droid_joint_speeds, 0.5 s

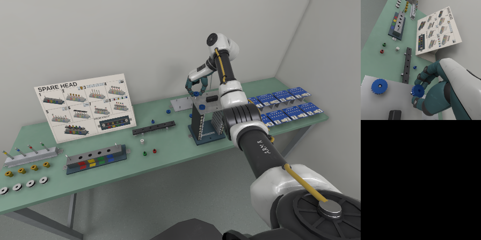R joints 59 30 57 54 -104 -64, 582 -399 258, 1 0 -100, 50 87 0, 20, tips 14 27 124, 23 63 125, 6 62 125, -10 43 56, -22 42 51. Torso joints 413. Base. Head -28 45. Camera 68 -43 713, 62 -33 -71, -47 -88 0

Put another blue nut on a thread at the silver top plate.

[0.02, -0.01, -0.06, -0.02, 0.01, -0.03, 0.94, 0.000, 0.000, 0.000, 0.000, 0.000, 0.000, 0.000, 0.000, 0.000, 0.000, 0.000, 0.000, 0.000, 0.000, 0.000, 0.000, 0.000, 0.000, 0.000, 0.00, 0.00]
